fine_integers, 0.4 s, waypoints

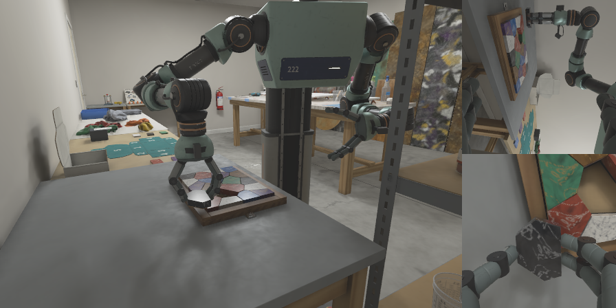R 354 -395 67, 0 0 -100, -17 99 0, 45, tips 0 -32 145, 12 30 146, -12 31 146. L 203 28 162, 0 -99 -15, -4 -15 99, 126, tips 0 75 145, 12 -74 147, -12 -74 147. Base. Camera 948 -392 328, -95 13 -27, 14 99 -3
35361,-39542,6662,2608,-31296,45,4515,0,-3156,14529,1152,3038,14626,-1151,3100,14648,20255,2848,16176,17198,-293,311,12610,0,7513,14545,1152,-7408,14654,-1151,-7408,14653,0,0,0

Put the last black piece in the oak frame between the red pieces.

29638,-33478,6396,11396,-29254,-43,3074,0,-2160,14305,1151,2345,14470,-1152,2312,14479,20215,2873,16179,17198,-284,307,12610,0,7513,14545,1152,-7409,14653,-1151,-7409,14653,-12,10,-1
